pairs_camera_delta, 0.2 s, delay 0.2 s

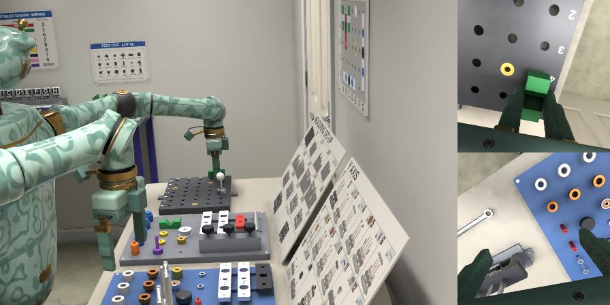R -185 172 1031, 5 96 27, 30 -28 91, 110. L -40 64 1903, 6 96 27, 2 -27 96, 24. Base. Camera 599, -6 -96 -27

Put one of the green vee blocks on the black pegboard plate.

R: position x=+0 y=+0 z=+0 | L: position x=+1 y=+10 z=+2 grip=-24
